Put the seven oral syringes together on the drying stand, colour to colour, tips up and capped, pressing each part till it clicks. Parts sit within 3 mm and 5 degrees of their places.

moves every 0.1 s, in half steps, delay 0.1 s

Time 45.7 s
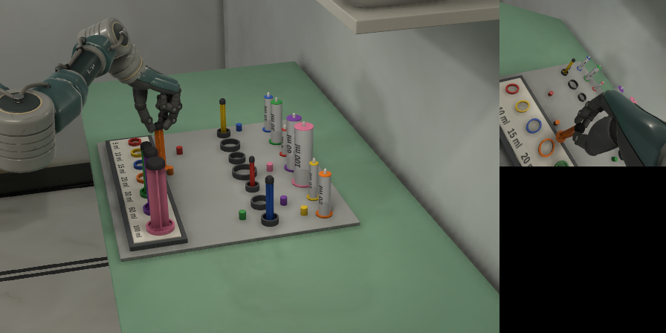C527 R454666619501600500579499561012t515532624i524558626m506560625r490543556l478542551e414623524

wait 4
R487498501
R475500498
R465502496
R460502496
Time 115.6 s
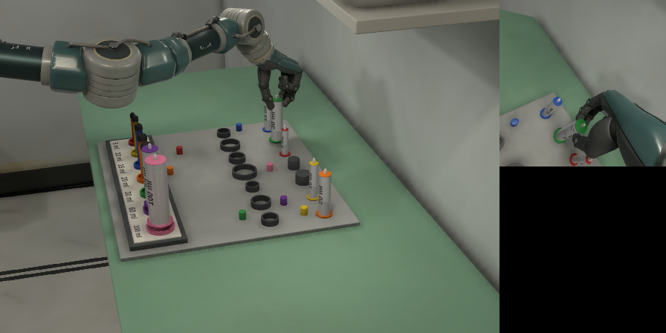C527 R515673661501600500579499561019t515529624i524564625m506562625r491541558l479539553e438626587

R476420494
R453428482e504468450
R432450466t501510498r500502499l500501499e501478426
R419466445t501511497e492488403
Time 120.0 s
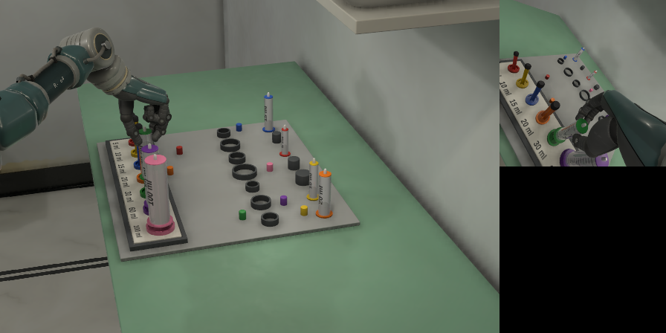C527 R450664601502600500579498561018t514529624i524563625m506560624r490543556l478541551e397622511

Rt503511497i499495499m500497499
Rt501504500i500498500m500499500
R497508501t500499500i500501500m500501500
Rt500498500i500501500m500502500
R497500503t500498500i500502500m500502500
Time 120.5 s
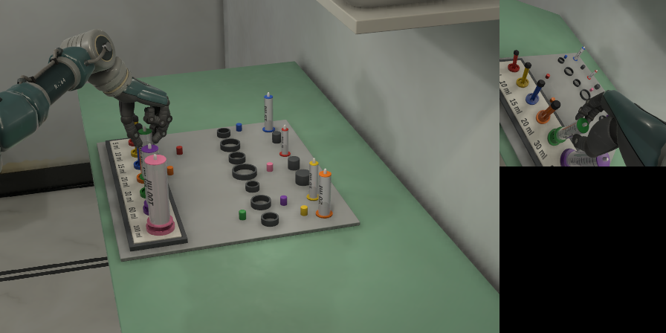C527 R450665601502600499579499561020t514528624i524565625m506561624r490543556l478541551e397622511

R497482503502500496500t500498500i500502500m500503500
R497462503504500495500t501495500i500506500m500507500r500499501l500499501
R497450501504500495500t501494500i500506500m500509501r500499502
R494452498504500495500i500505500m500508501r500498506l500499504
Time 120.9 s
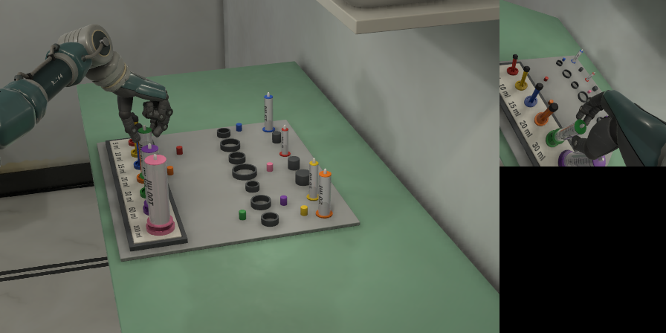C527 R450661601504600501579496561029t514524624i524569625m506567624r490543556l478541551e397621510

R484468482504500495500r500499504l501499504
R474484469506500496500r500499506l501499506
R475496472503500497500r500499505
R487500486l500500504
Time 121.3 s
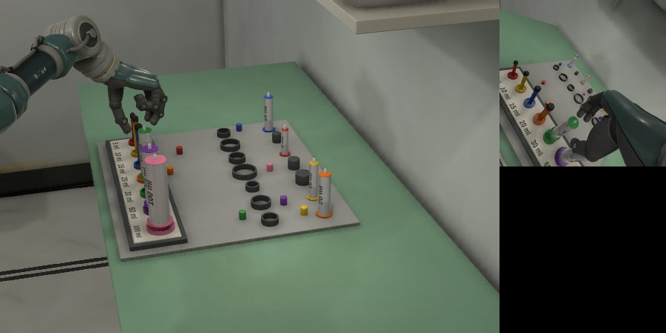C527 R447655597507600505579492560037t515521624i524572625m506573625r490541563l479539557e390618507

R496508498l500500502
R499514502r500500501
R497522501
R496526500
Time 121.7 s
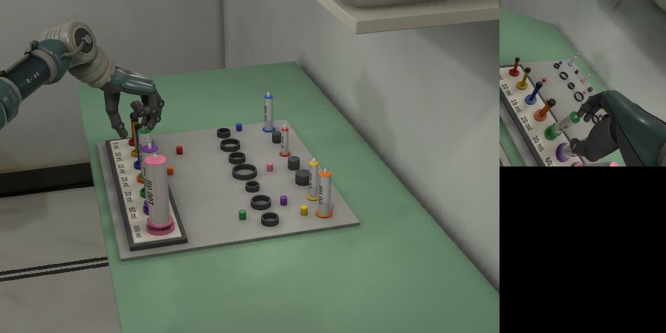C527 R446657596507600505579491561037t515521624i524572625m506573625r490540566l478539559e387618505

R496532500i499501501
R497536501
R496538500
R494546499
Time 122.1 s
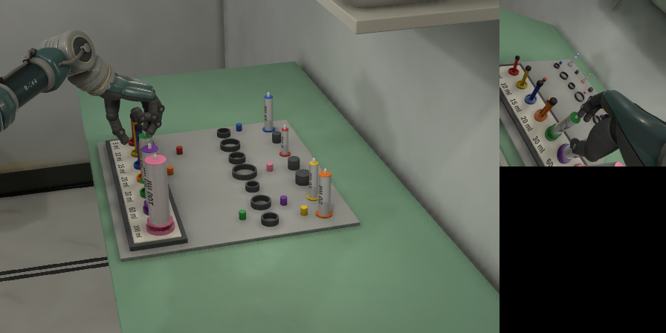C527 R447660596510599506579489561037t515521624i523572625m506573625r490540566l478539559e386619505

R496544498i501501501
hold
Ri501501501
hold
R496514500
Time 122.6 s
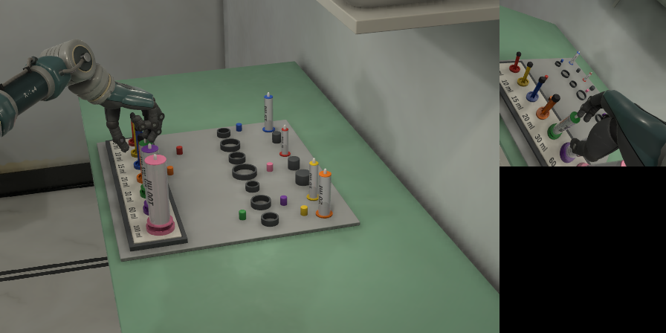C527 R446663596509599506579489560037t515521624i524573625m506573625r490540566l478539559e385621505

R497498501
R502478501496502505500t500501500
R520458500496502505500t500506499i500497499m500497499r500500499
R543446497497502503500t500501500i500498500m500499500r500500501
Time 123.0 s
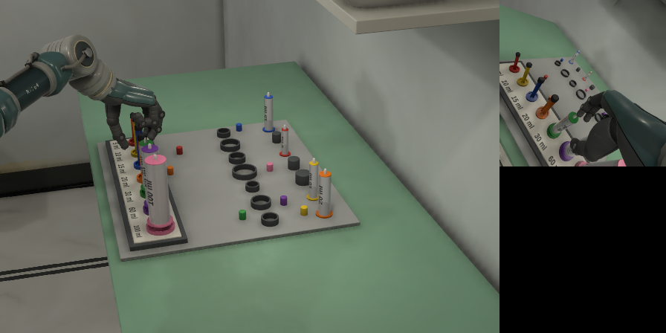C527 R447661595507600505580491560037t515521624i524574626m506573625r490540566l478539559e386620505

R573460492497502503500
R597480487497504503500r500500501e547494522
R608498486
R608508486499504502500
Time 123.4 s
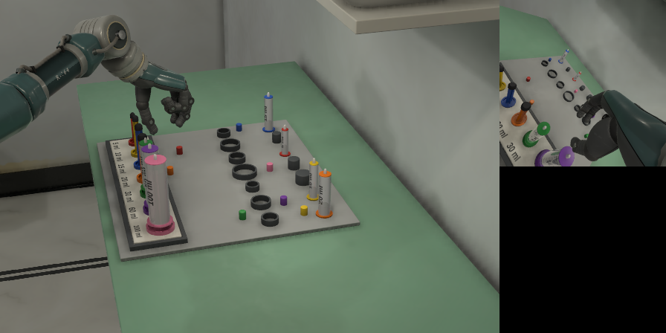C527 R463654593505600503581494558035t515522624i524572626m506572625r490540567l478539559e394619509

R606516487499504502500
R606520487497504501500
R606522487497504501500
R606526487497504501500e554508547
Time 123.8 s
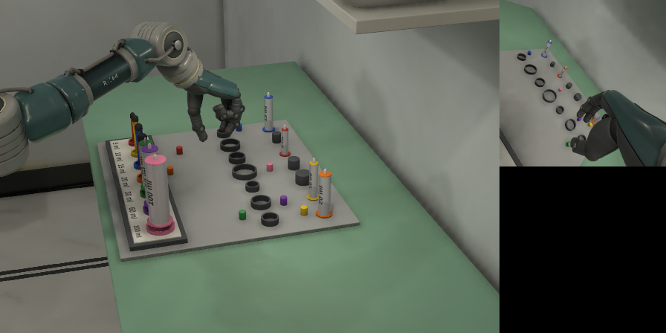C527 R485658590502600502582497557035t515522624i524572626m506572625r490540567l478539559e405621516

R606526487e554508552
R606526487498504499500e557508560
R606526487498504499500e557508566
R606526487
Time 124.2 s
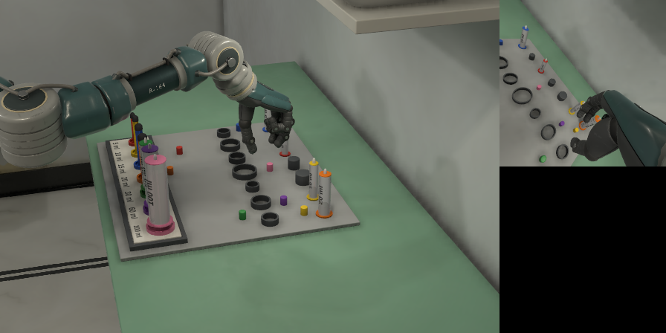C527 R507663586501600501584499555035t515522624i524572626m506572625r490540567l478539559e416622527

R601526487498502499500
R594522488498502499500
R571516492
R546512494
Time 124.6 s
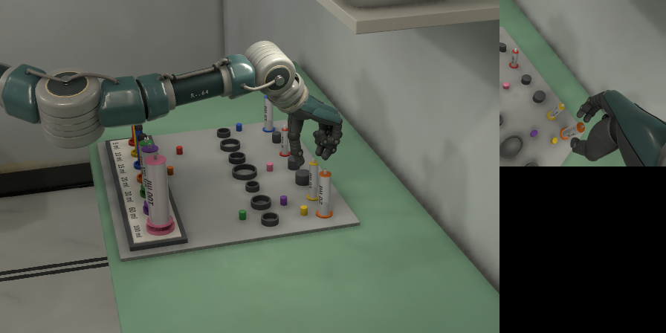C527 R528668583500600500584500554035t515522624i524572626m506572625r490540567l478539559e428623544

R521506496
hold
hold
hold
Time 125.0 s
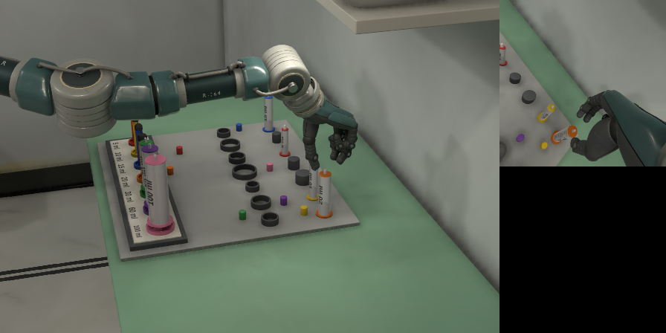C527 R532670582500600500584500554035t515522624i524572626m506572625r490540567l478539559e432623552

hold
hold
R495506502
R495516502
R495528502
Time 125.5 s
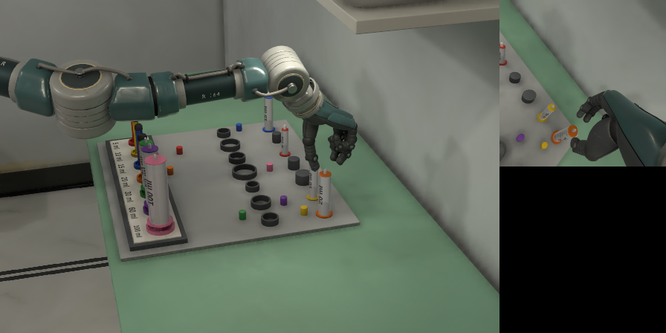C527 R532671582501600500584499554035t515522624i524572626m506572625r490540567l478539559e432623552

R495534502
R495530502
R497522501
R497512503
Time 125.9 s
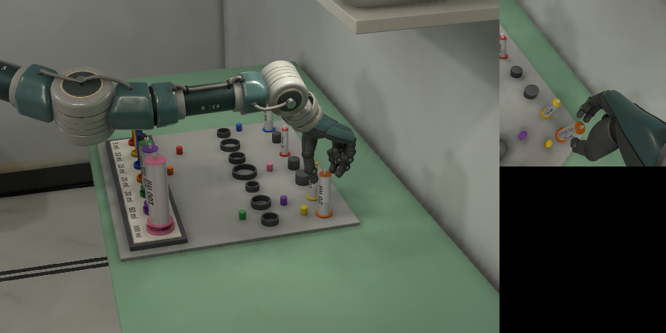C527 R532677582501600500584500554035t515522624i524572626m506572625r490540567l478539559e432626552

hold
hold
Rt500503500i500495500m500497500
Rt500505500i500493500m500495500
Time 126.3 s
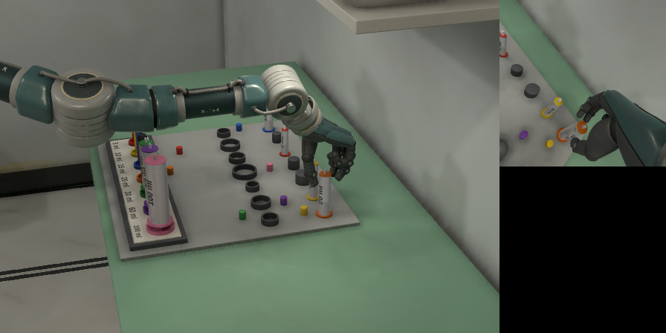C527 R532678582501600500584500554035t515522624i524572626m506572625r490540567l478539559e432627552

Rt500505500i500493499
Rt500505500i500493499m500495500
Rt500504500i500494500m500495500
Rt500504500m500495500
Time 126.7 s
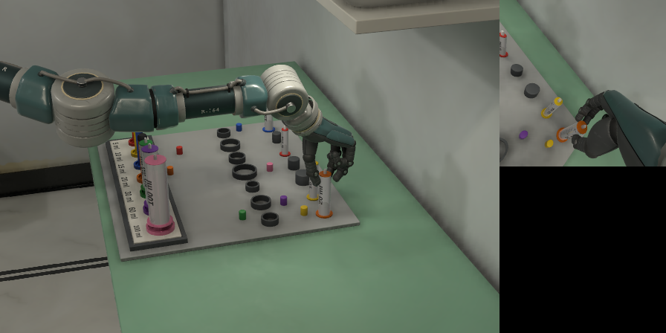C527 R532678582501600500584500554021t515528624i524563625m506565625r490540567l478539559e432627552

Rt500502500m501495500
Rt500499500i499500500m501495500
Rt500502500i499498500m500499500
Rt501508498i499496499m500499499r500500499
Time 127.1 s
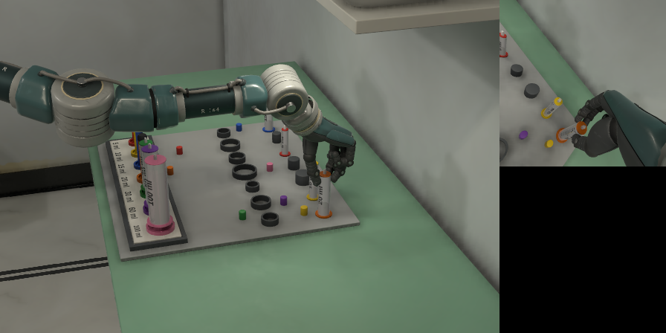C527 R532678582501600500584499554018t515528625i524561626m507560626r490540567l478539559e432627552

Rt501513497i499493498m499497498r500500497l500500497
Rt501513496m500495497l501500497
Rt501513497i499492498r500500497
Rt502512497m500495498r500500497l501501498
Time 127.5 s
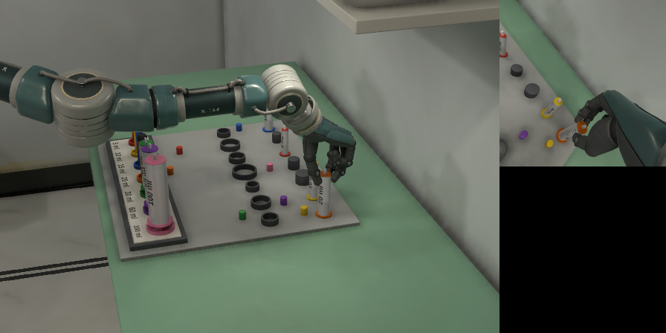C527 R532678582501600500584499554015t514530624i524560626m506561625r490540564l479539557e432627552

Rr500500497l501500498
Rr500500497l500500498
R497498501t502513496r500500497l500500498
hold
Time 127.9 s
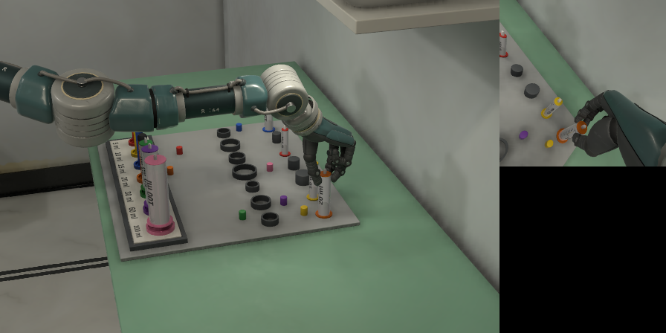C527 R532678582501600500584499554015t515530624i524560626m506561625r491540560l479540554e432627552

R497494503t502514496i498492497m499494498r500501497l500501498
R497480503l500501498
R495460502500498500500
R493442501r499501499l500501499
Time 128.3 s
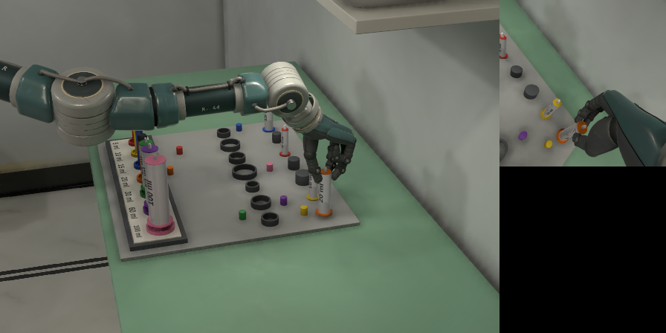C527 R532676582501600500584499554015t515530624i524560626m506560625r491541557l479541552e432627552

R487438505500498500500e501466487
R464446517498498499500e489480465
R439460530498496499500r500501499e473490442
R416472538
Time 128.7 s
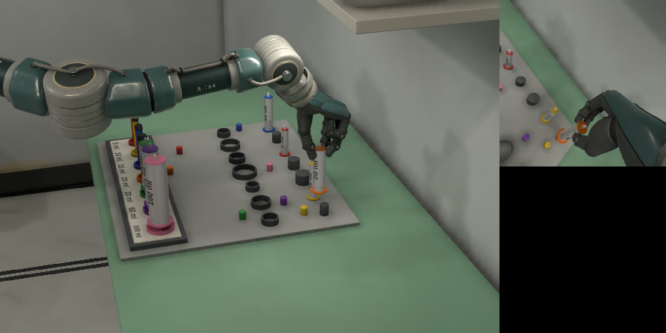C527 R528665585501600500583499555015t515530624i524560626m506560625r490542557l478542551e430621548

R406472542502498501500
R400472546501496503500
R401472547
R401472547499496502500
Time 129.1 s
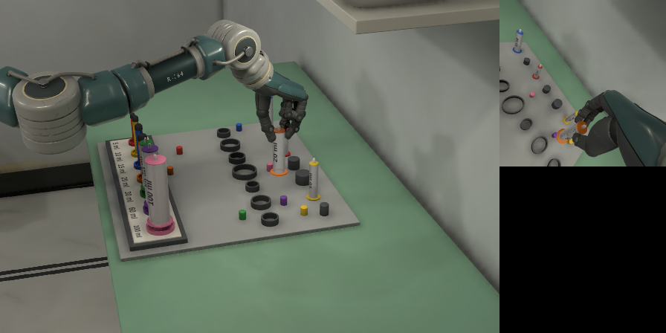C527 R509659593501600500582499557015t515530624i524560626m506560625r490542556l478542551e423621534

R401472547
R401472547500496500500e476486470
R403472548
R401472547
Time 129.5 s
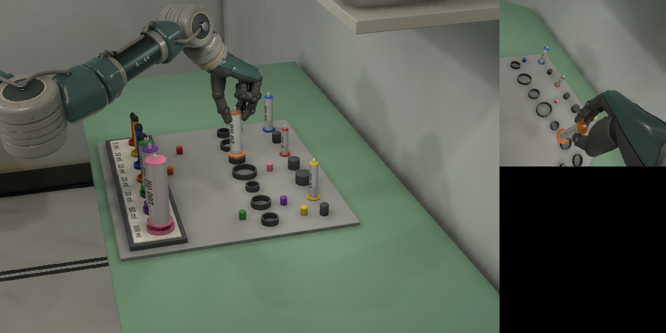C527 R489654602502600500581499559015t515530624i524560626m506560625r490542556l478542551e417619527

R403472548501498503500
R404472546499496502500
R404474546
R407478545
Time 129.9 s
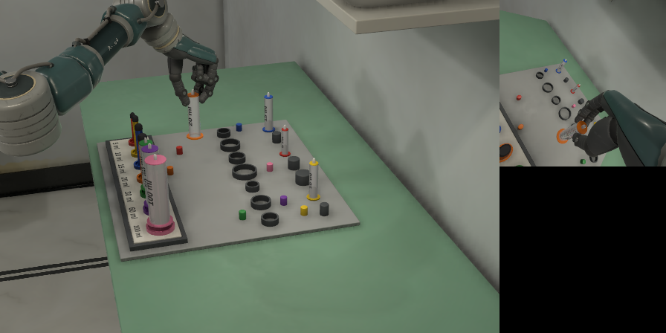C527 R470648611501600500580499560015t515530624i524560626m506560625r490542556l478542551e415617524

R415484540e504486502
R437498530
R462508518
R483510510
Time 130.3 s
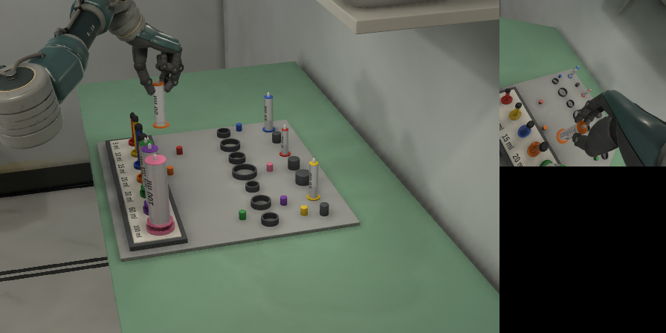C527 R455646619501600499580499560015t515530624i524560626m506560625r490542556l478542551e416614525

R493506506
R497502503500498500500
hold
hold
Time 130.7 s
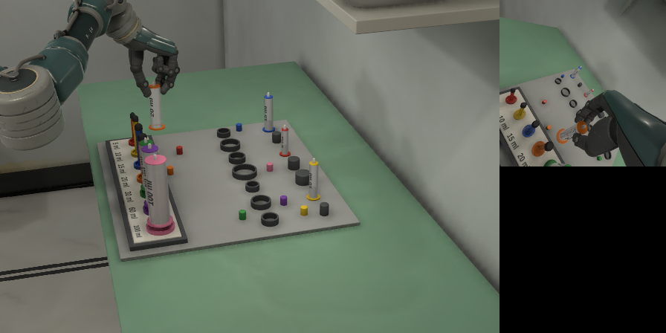C527 R454647619501600500579500561015t515530624i524560626m506560625r490542556l478542551e416615525

hold
R488500502
R478500499
R469502495
R466504494
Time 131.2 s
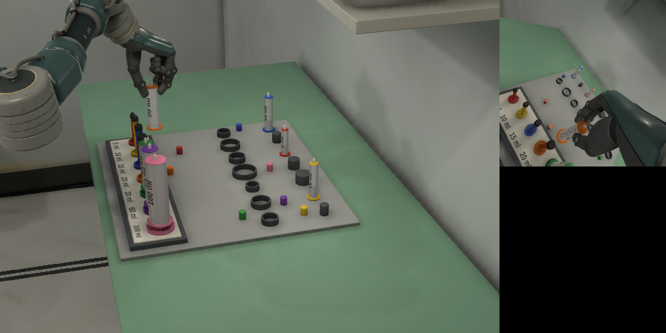C527 R452647619501600500579500561015t515530624i524560626m506560625r490542556l478542551e415615525

R471506496
R480508500
R490514502
R497520503
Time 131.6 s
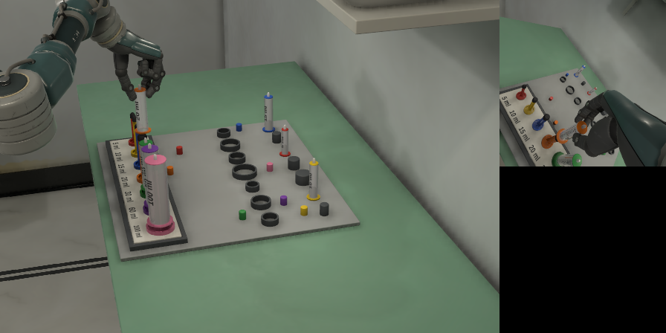C527 R447649618501600500579500561015t515530624i524560626m506560625r490542556l478542551e414616523

R498526499503500499500
R496532498504500500500
R496540498504500500500
R496548498504500500500
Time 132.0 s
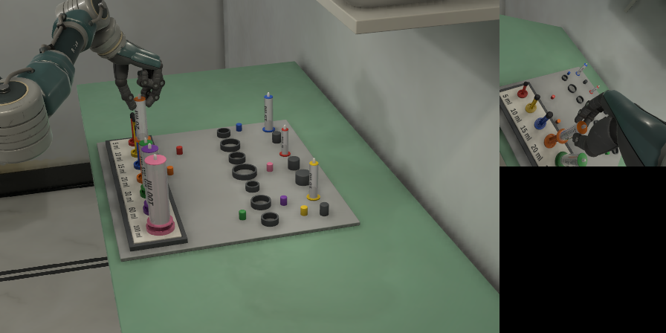C527 R447654618501600501579499561015t515530624i524560626m506560625r490542556l478542551e412619521

R497548501
R497542501i499491497r500501500
R498536504
R498532504
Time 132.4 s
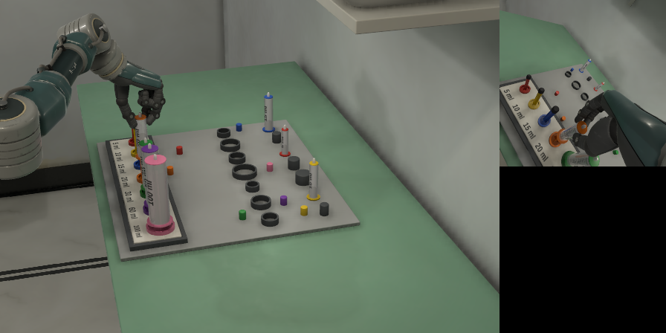C527 R446663617501600503579497561015t515530624i524560626m506560625r490542556l478542551e409624520

R498520504e495504496
R497506501
hold
hold
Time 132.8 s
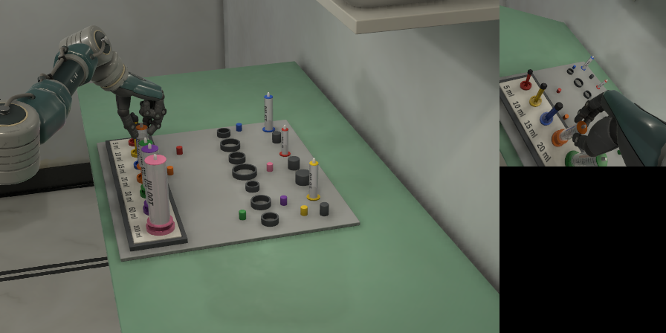C527 R447668617501600503579497561015t515530624i524559626m506560625r490543556l478542551e409626520

R498500504t501510498i498493498m500496499
Rt500503499i499498499m500499499
Rt500499500i500501500m500501500
R497498501i501502500
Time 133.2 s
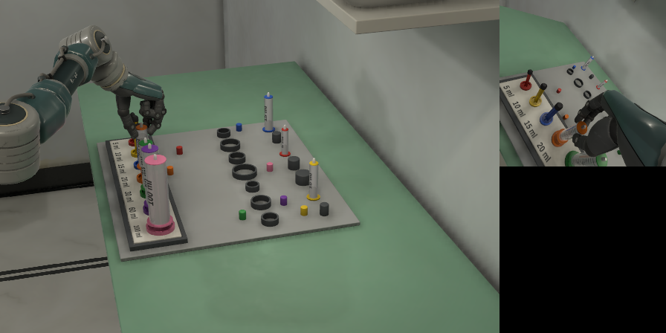C527 R447668617501600503579497561016t514529625i524560626m506561625r490543556l478542551e409626520

R497486501502500496500t500499500i500502500m500502500
R497470501502500494500t500498500i500502500m500503500
R497460501501500494500t500495500i500506500m500506500r500499501l500499501
R494462498501500494500t501492500i500510500m500509500r500500503l500498504
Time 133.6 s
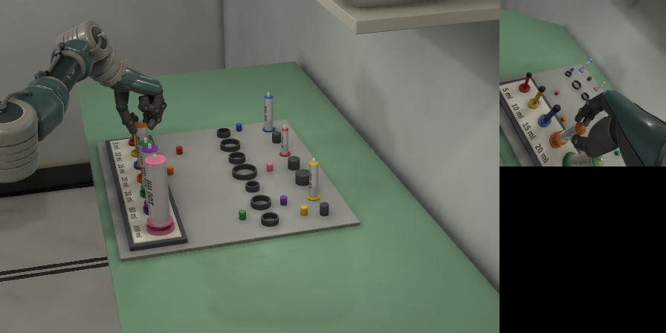C527 R446664617503600504579495561021t514527625i524563626m506564625r490543556l478542551e408625519

R486472483503500493500t501495500r500499504l500499503
R476484466502500494500t501498500l501499505
R479494469m501501500r500497504l501499504
R487502484r500498504l501499504
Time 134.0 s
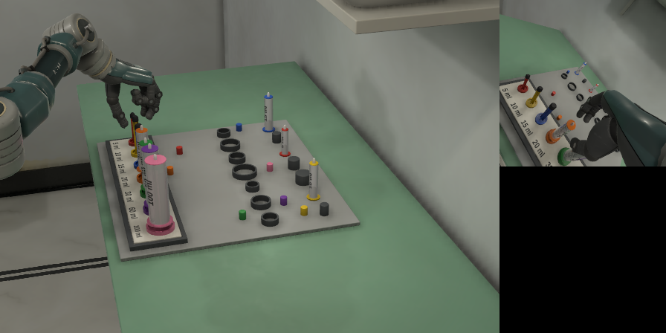C527 R444659612508600505579491561035t515521625i524572626m506572625r490542560l478540556e404622515

R497510497500500500500r500498503l500500502
R497516501r500500502l500500502
R497522501r500500502l500500501
R497528501
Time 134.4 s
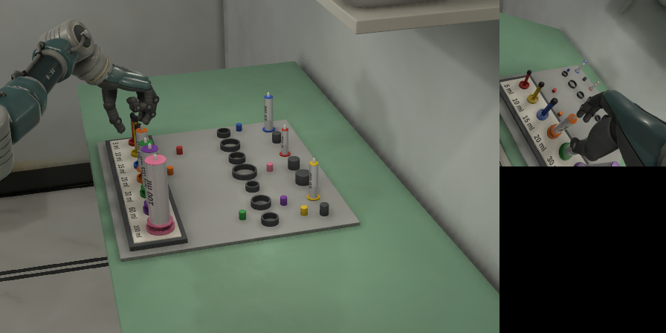C527 R443661611508600506579491561035t515522625i524572626m507572625r490540564l479539559e401622513

R497532501
R497532501r500501501
R496528500i499499500
hold
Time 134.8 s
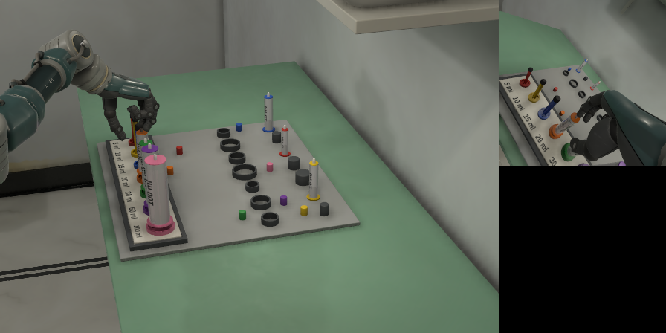C527 R443665611510599507578488561035t515522625i524572625m507572625r490540566l479539560e399625513

hold
hold
R497528497
R497532497
R498528499
